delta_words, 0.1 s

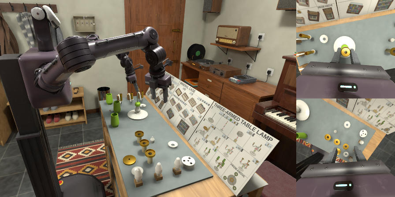R 58 344 771, 12 98 17, 80 0 -60, 54. L -73 480 1232, 34 94 3, 8 0 -100, 29. Base. Camera 714, 1 41 91, 100 -1 0

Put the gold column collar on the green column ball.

R right 0 L left 1 down 1 away 1 close 29 B500500500
